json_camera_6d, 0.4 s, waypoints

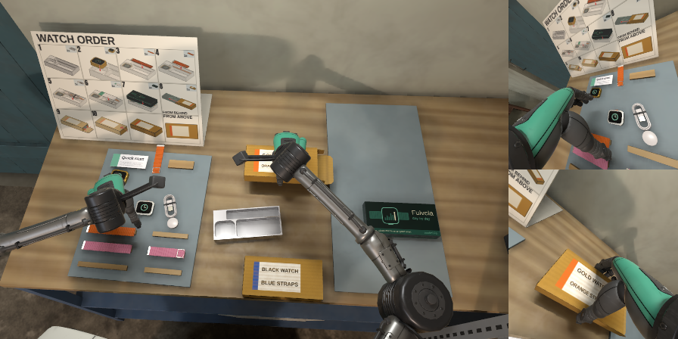R 68 -18 943, 3 46 89, 6 -89 46, 88, tips 15 -5 125, 21 97 125, 4 98 125, -12 97 121, -28 94 107. L -297 78 872, 3 47 88, 51 75 -42, 96, tips 15 13 123, 21 -105 124, 4 -106 126, -12 -107 122, -28 -105 102. Base. Camera 907, -2 -47 -88
{"right": {"position": [0.068, -0.018, 0.943], "rotation": [-0.998, -0.039, 0.056, 0.061, -0.886, 0.459], "gripper": 0.088, "thumb": [0.015, -0.005, 0.125], "index": [0.021, 0.097, 0.125], "middle": [0.004, 0.098, 0.125], "ring": [-0.012, 0.097, 0.121], "little": [-0.028, 0.094, 0.107]}, "left": {"position": [-0.297, 0.078, 0.872], "rotation": [0.862, -0.457, 0.220, 0.507, 0.752, -0.421], "gripper": 0.096, "thumb": [0.015, 0.013, 0.123], "index": [0.021, -0.105, 0.124], "middle": [0.004, -0.106, 0.126], "ring": [-0.012, -0.107, 0.122], "little": [-0.028, -0.105, 0.102]}, "base": [0.000, 0.000, 0.000]}

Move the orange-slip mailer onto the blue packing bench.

{"right": {"position": [0.009, 0.012, 0.957], "rotation": [-0.998, -0.020, 0.057, 0.045, -0.877, 0.478], "gripper": 0.072, "thumb": [0.016, 0.005, 0.126], "index": [0.021, 0.090, 0.126], "middle": [0.004, 0.096, 0.125], "ring": [-0.012, 0.095, 0.121], "little": [-0.028, 0.094, 0.107]}, "left": {"position": [-0.298, 0.079, 0.871], "rotation": [0.863, -0.457, 0.216, 0.505, 0.754, -0.421], "gripper": 0.096, "thumb": [0.015, 0.013, 0.122], "index": [0.021, -0.105, 0.125], "middle": [0.004, -0.106, 0.126], "ring": [-0.012, -0.106, 0.122], "little": [-0.028, -0.105, 0.102]}, "base": [0.000, 0.000, -0.001]}
